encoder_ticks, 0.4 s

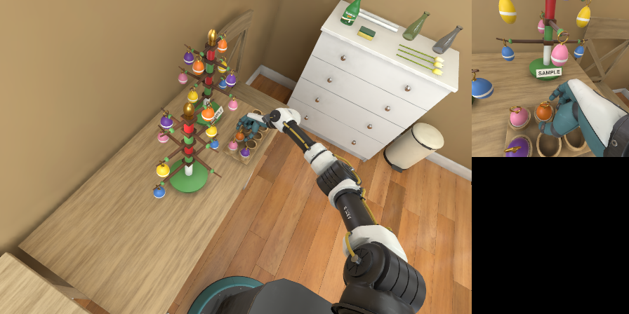R joints 16 57 55 86 -47 -2, 462 -633 56, 25 43 -87, 86 -51 0, 34, tips 15 13 125, 15 81 126, 6 43 74, -10 40 66, -22 39 59. Torso joints 338. Base. Camera 289 16 904, 14 -52 -84, -86 -48 16
2233,2700,2677,3032,1512,2026,34,15,13,125,15,81,126,6,43,74,-10,40,66,-22,39,59,338,0,0,2048

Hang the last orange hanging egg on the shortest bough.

2239,2681,2670,3014,1520,2022,34,15,13,125,15,81,126,6,43,74,-10,40,66,-21,39,59,338,0,0,2048
